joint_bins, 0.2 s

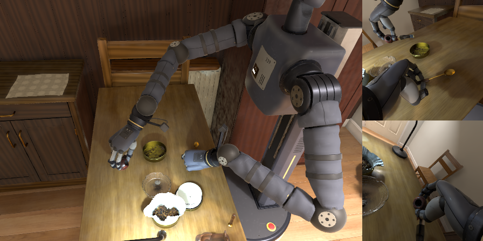R joints 71 6 -92 69 45 -37 35, 628 137 79, 19 12 -97, 68 70 22, 35, tips 14 21 124, 23 70 125, 6 71 125, -10 43 56, -22 42 51. L joints -4 47 -32 130 32 -51 43, 359 112 20, -11 -42 -90, -97 26 0, 0, tips 18 -35 106, 19 -56 108, 6 -37 69, -10 -40 59, -21 -40 53. Torso joints 650. Camera 550 749 822, -15 -73 -67, -99 15 5

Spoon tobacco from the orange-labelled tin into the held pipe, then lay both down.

124 115 124 117 105 134 125 52 128 128 128 128 128 128 128 128 128 128 128 128 128 128 128 127 127 126 122 128 132 125 0 128 128 128 128 128 128 128 128 128 128 128 128 128 128 128 128
